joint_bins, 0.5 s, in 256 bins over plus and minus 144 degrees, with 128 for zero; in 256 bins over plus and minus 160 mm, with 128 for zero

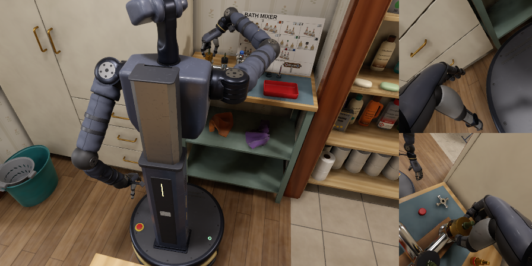R joints 90 27 -80 69 120 -84 -66, 571 -79 982, 0 1 -100, -30 95 1, 22, tips 16 22 125, 15 72 125, 6 45 63, -10 43 56, -22 42 51. L joints -46 13 -13 74 52 15 -36, 68 242 409, 0 0 -100, -100 0 0, 96, tips 15 12 123, 21 -106 124, 4 -106 125, -13 -107 122, -28 -104 102. Torso joints 626. Base. Camera -770 -228 1673, 72 10 -68, 16 -99 1

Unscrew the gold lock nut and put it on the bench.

129 128 129 128 128 127 129 18 128 126 128 128 130 128 128 128 128 128 128 128 128 128 128 128 128 128 128 128 128 128 255 128 128 128 128 128 128 128 128 128 128 128 128 128 128 128 128 128 128 128
